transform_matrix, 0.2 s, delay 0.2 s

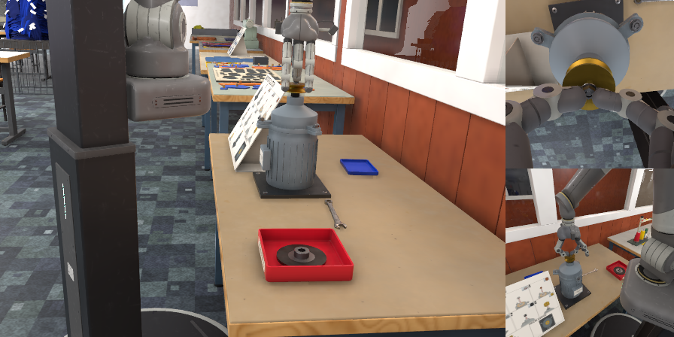R 478 4 314, 0 0 -100, -63 -78 0, 5, tips 0 -16 158, 30 98 175, 0 13 160, -30 95 176. Base. Camera -400 -1036 488, 55 78 -31, 82 -57 4
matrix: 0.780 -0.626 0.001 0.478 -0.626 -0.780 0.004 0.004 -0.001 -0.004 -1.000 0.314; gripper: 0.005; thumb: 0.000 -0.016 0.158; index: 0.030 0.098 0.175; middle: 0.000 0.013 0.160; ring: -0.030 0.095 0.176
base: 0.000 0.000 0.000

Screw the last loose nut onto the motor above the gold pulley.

matrix: 0.086 -0.996 0.000 0.478 -0.996 -0.086 -0.001 0.004 0.001 0.000 -1.000 0.313; gripper: 0.000; thumb: 0.000 -0.011 0.155; index: 0.030 0.097 0.176; middle: 0.000 0.006 0.157; ring: -0.030 0.094 0.176
